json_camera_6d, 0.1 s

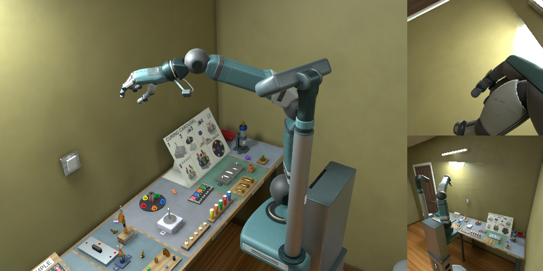R -225 -120 1245, -55 59 59, -82 -26 -51, 27, tips 15 18 124, 16 76 125, 6 44 74. Base. Camera 1317, -4 -86 -51
{"arm": {"position": [-0.225, -0.120, 1.245], "rotation": [0.144, 0.767, -0.625, -0.821, -0.261, -0.509], "gripper": 0.027, "thumb": [0.015, 0.018, 0.124], "index": [0.016, 0.076, 0.125], "middle": [0.006, 0.044, 0.074]}, "base": [0.000, 0.000, 0.000]}

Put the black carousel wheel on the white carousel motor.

{"arm": {"position": [-0.242, -0.105, 1.296], "rotation": [0.121, 0.796, -0.594, -0.852, -0.224, -0.473], "gripper": 0.027, "thumb": [0.015, 0.017, 0.124], "index": [0.016, 0.076, 0.125], "middle": [0.006, 0.044, 0.075]}, "base": [0.000, 0.000, 0.000]}
